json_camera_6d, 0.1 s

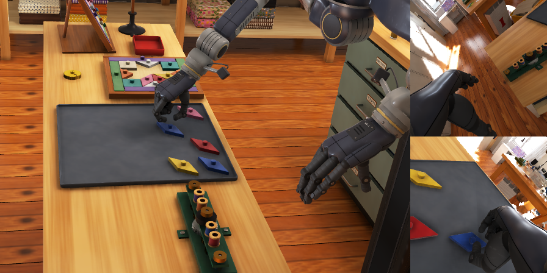R -96 -39 1679, -15 88 46, -82 15 -55, 10, tips 17 29 106, 18 65 108, 6 43 74, -10 40 66, -21 39 59. L 222 87 1070, -10 87 49, 97 -3 25, 96, tips 15 12 123, 21 -106 124, 4 -106 125, -13 -107 122, -28 -104 102. Base. Camera 827, 10 -87 -49
{"right": {"position": [-0.096, -0.039, 1.679], "rotation": [0.552, 0.458, -0.697, -0.820, 0.148, -0.553], "gripper": 0.010, "thumb": [0.017, 0.029, 0.106], "index": [0.018, 0.065, 0.108], "middle": [0.006, 0.043, 0.074], "ring": [-0.010, 0.040, 0.066], "little": [-0.021, 0.039, 0.059]}, "left": {"position": [0.222, 0.087, 1.070], "rotation": [-0.227, -0.499, 0.836, 0.969, -0.029, 0.246], "gripper": 0.096, "thumb": [0.015, 0.012, 0.123], "index": [0.021, -0.106, 0.124], "middle": [0.004, -0.106, 0.125], "ring": [-0.013, -0.107, 0.122], "little": [-0.028, -0.104, 0.102]}, "base": [0.000, 0.000, 0.000]}

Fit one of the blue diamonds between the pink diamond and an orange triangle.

{"right": {"position": [-0.096, -0.038, 1.680], "rotation": [0.551, 0.458, -0.698, -0.821, 0.147, -0.552], "gripper": 0.010, "thumb": [0.017, 0.029, 0.106], "index": [0.017, 0.064, 0.108], "middle": [0.007, 0.044, 0.074], "ring": [-0.010, 0.041, 0.065], "little": [-0.021, 0.039, 0.059]}, "left": {"position": [0.222, 0.087, 1.070], "rotation": [-0.227, -0.499, 0.836, 0.969, -0.028, 0.246], "gripper": 0.096, "thumb": [0.015, 0.012, 0.123], "index": [0.021, -0.106, 0.124], "middle": [0.004, -0.106, 0.125], "ring": [-0.013, -0.107, 0.122], "little": [-0.028, -0.104, 0.102]}, "base": [0.000, 0.000, 0.000]}
